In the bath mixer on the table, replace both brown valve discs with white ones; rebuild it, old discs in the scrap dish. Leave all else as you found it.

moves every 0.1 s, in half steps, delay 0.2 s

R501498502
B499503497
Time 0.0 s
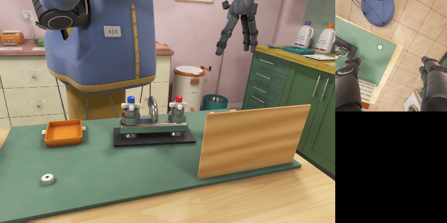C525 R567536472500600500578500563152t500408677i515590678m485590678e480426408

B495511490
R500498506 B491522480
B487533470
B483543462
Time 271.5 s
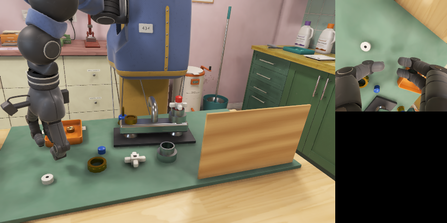C525 R435590373490599511429485568029t500473658i515525660m485525660e376464440

R512504457498488501500
R507502478
R504498492
hold
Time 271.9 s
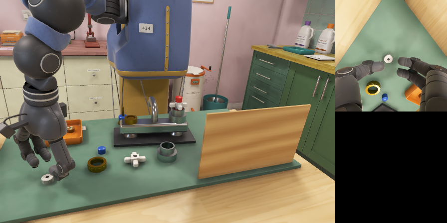C525 R439592358488599509418485555029t500473658i515525660m485525660e390465434

hold
hold
hold
hold
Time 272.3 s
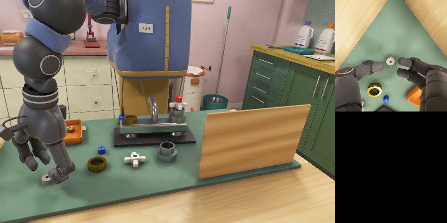C525 R439592356488599508418486555029t500473658i515525660m485525660e391466434

hold
R501510504
R501524502
R501528502
R503522501
R503510503
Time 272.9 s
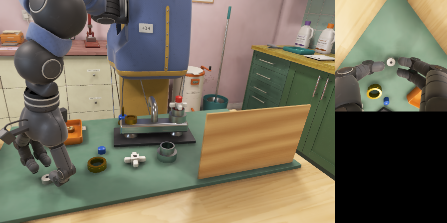C525 R439595357488599508418486555029t500473658i515525660m485525660e391467433

hold
hold
Rt500505500i500496500m500496500
R501498502t500506500i500495500m500495500
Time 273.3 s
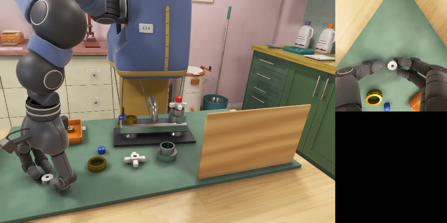C525 R440599356488599508418486555029t500473658i515525660m485525660e391469432

Ri500495500m500495500
Rt500503500i500495500m500495500
Rt500502500i500495500m500495500
Rt500503500i500495500m500495500
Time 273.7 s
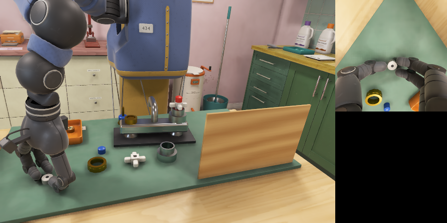C525 R439599356488599508418486555019t500479658i515520660m485520660e391469432

Rt500503500i500495500m500495500
Rt500499500i500499500m500495500
Rt500503498i500497498m500497498
Rt500507496i500495497m500495497
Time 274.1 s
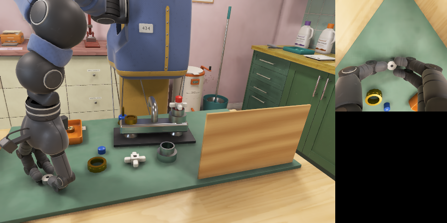C525 R439599356488599508418486555013t500480659i515516661m485515661e391469432

R501496502m500496496
R501486504
R502474506m500495497
R509462514
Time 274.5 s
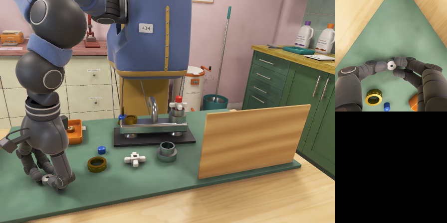C525 R439598356488599508418486555013t500480659i515516660m485515660e391469432

R520458527t500507496i500494497
R537456548
R549458565e496472512
R557458575t500508495i500493496e496472512
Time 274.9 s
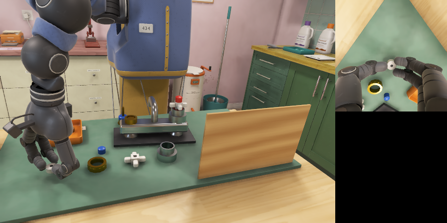C525 R442592360488599508418486555013t500480659i515516660m485515660e389465434

R559462579t500509495m500494497e499480509
R559468581i500492496m500493497e501482508
R559472581e505482507
R562472582
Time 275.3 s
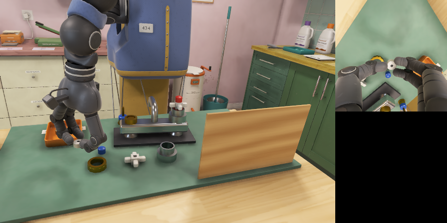C525 R456583378488599507418486555013t500480659i515516660m485515660e388458438

R562474582502500499500
R562478582
R562480582
R558484577e521490499
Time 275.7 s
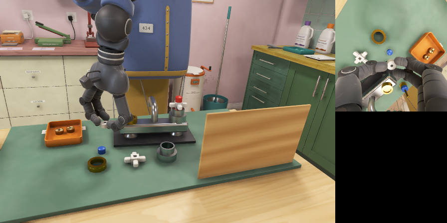C525 R467579393488599507418486555013t500480659i515516660m485515660e389454439

R553490568
R537496548
R521502529
R509502514
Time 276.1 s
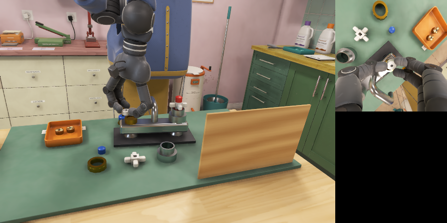C525 R479576409488599507418486555013t500480659i515516660m485515660e394452439

hold
R503498503
hold
hold
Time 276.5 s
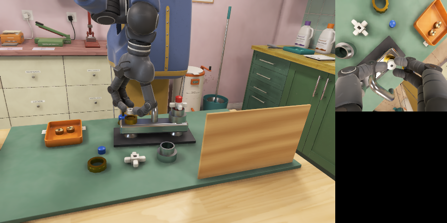C525 R480577410488599508418486555013t500480659i515516660m485515660e394452438

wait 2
R501506504
R502512506
R503514503
R503512503
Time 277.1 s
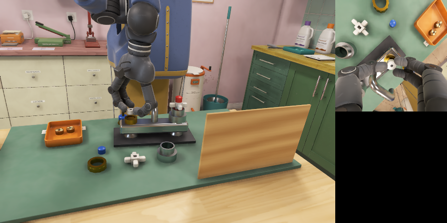C525 R480578410488599508418486555013t500480659i515516660m485515660e394452438

R501510504
R501508504
R501502502
hold
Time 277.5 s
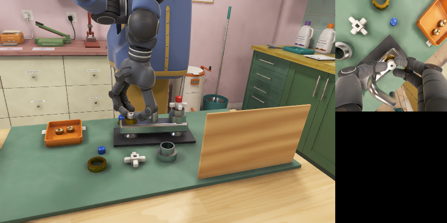C525 R480581410488599508418486555013t500480659i515516660m485515660e395454437

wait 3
Rt500505497i500495497m500497498
Rt500501500i500499500m500499500
Rt500498500i500502500m500502500
Rt500497500i500503500m500503500
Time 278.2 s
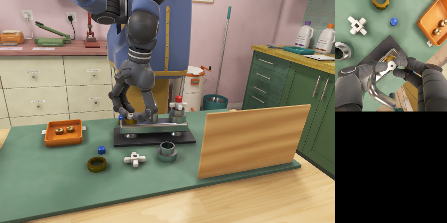C525 R480581410488599508418486555013t500480658i515516660m485515660e395455437

Rt500495500i500505500m500505500
Rt500493500i500508500m500509500
Rt500493500
Rt500494501
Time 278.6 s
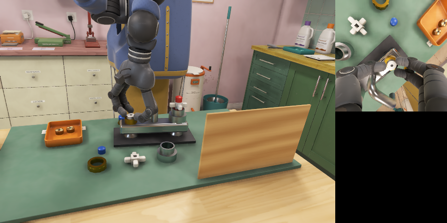C525 R480582410488599508418486555020t500477658i515520661m485519660e395455437

Rt500499501
Rt500502500
R501494504497500499500
R501486504497500497500
R499474504495500491500
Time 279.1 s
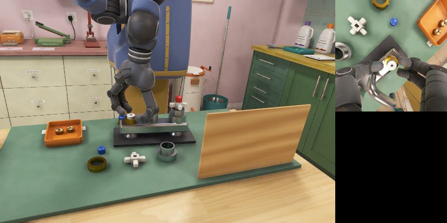C525 R480582410488599508418486555031t500472659i515525661m485525660e395455437

R499464503491500488500
R499464503491500488500e452492520
R501472504494500489500e468492516
R503482503e477498508
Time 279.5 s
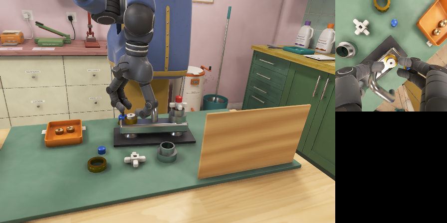C525 R480576410495600503417494555030t500473658i515525661m485525660e386453441

hold
R501496502
hold
hold
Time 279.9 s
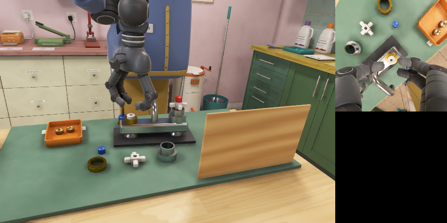C525 R480573410498600501417498555030t500473658i515525661m485525660e384452442

R501498504
hold
hold
R503498503
hold
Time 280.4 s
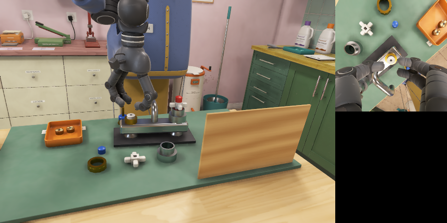C525 R480573410498600501417498556030t500473658i515525661m485525660e384452442

R501498504
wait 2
Rt500493508i500508507m500507507
Rt500474518i500528517m500527517
Rt500456519i500550518m500550518
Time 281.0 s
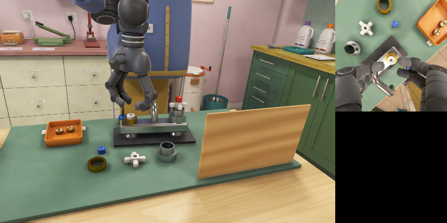C525 R480574411498600501417498556030t500473659i515526661m485526661e384452442

Rt500448509i500553508m500554508
Rt500462500i500535500m500536500
Rt500479497i500517498m500517498
hold
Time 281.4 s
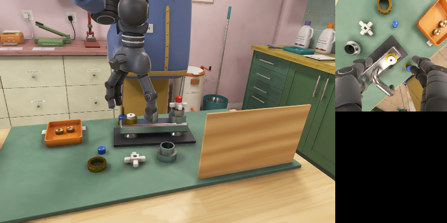C525 R480574411498600501417498556138t500421679i515581680m485581680e384452442

Rm500501500
R501496504t500504500i500495500m500496500
R498490511t500512500i500487500m500488500
R493482522i500489499m500489499
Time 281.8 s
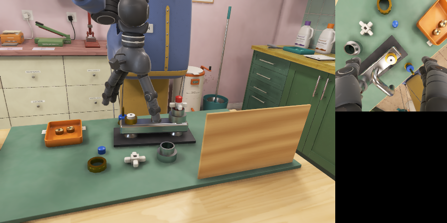C525 R480574411498600501417498556152t500408677i515591679m485590678e384452442

R487470539t500510499i500491499m500490499
R480460556t500507499i500490499m500489499
R473454572t500506500i500489500m500488500e459476532
R469456577501500502500t500506500i500489500m500488500
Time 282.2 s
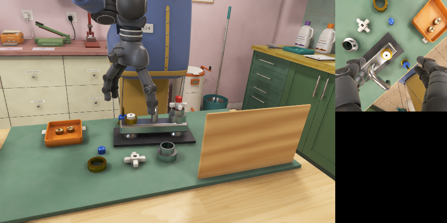C525 R478569416498600501417498556131t500422677i515576678m485576678e381451444

R474470569t500507500i500488500m500487500
R480492556t500508500i500488500m500487500
R488520536503500503500t500508500i500488500m500487500
R494540519t500508500i500488500m500487500
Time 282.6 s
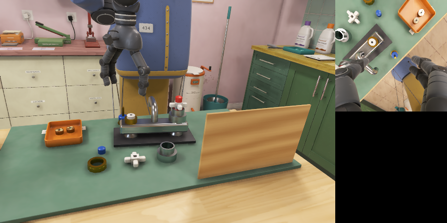C525 R471562431498600500417498555107t500431677i515561678m485560678e372446451

R499552509t500509500i500488500m500488500e502528482
R499554504t500510500i500488500m500488500e502530482
R501542504t500510500i500488500m500488500e499526485
R501526504t500510500i500488500m500488500
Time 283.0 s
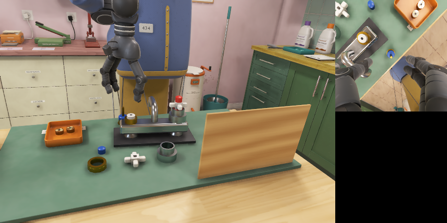C525 R470573434497600502417496556078t500443677i515544678m485542678e372451448

R501510504t500511500i500488500m500490500
Rt500512500i500495500m500495500
Rt500512500i500495500m500497500
Rt500512500
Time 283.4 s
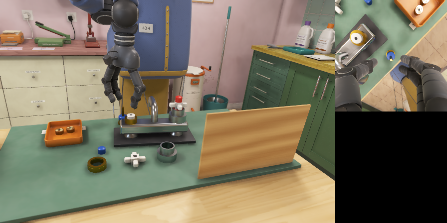C525 R470577434497600502417496556054t500454677i515532678m485531678e372453446

Rt500502500m500498500
Rt500503499i500495499m500496499
Ri500499500m500500501
Rt500506499i500498499m500499500
Rt500503500i500502500m500501500
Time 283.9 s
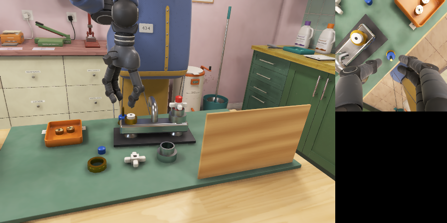C525 R470577434497600502417496555039t500465677i515527678m485527677e372453446

Rt500501500i500500499m500499500
Rt500501500i500502500m500501500
hold
Ri500501501
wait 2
R503508503
R503520503
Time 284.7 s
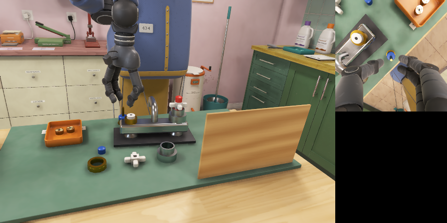C525 R470577434497600502417496555036t500470676i515529678m485528678e372453446

R503536501
R501546502
R501552502e505530483
R501546504
